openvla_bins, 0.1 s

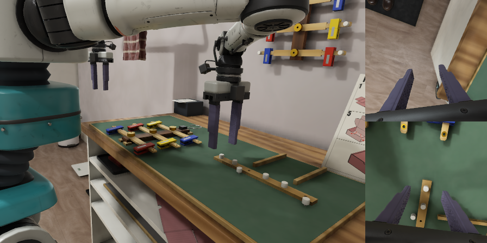R 111 56 698, -4 97 23, 80 -10 59, 67. L -396 -165 1218, -4 97 23, 91 13 -40, 54. Base. Camera 279, 4 -97 -23

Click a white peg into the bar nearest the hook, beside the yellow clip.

128 135 130 128 128 129 53 128 128 128 128 128 128 109 128 128 128
